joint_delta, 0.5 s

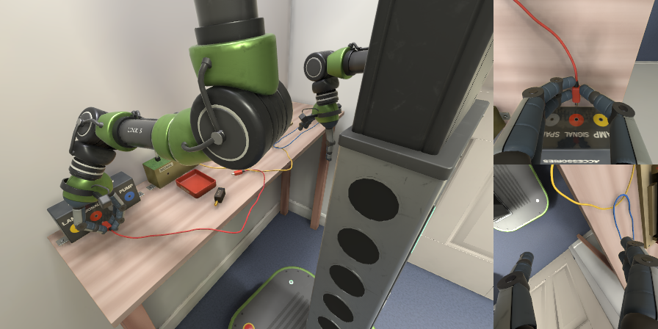R joints 4 -44 123 3 -100 18, 177 -242 84, 28 -17 -94, 89 -32 32, 126, tips 0 -75 146, 12 74 147, -12 74 147. L joints 17 -14 97 -40 -76 -96, 348 372 44, 1 0 -100, -5 100 0, 6, tips 0 13 144, 12 -9 146, -12 -10 147. Torso joints 816. Base. Camera -183 396 464, 62 -56 -55, -69 -72 -5

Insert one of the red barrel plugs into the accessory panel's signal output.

Ri500500500m500500500 L491544463500493494494t500489495i500509496m500510496
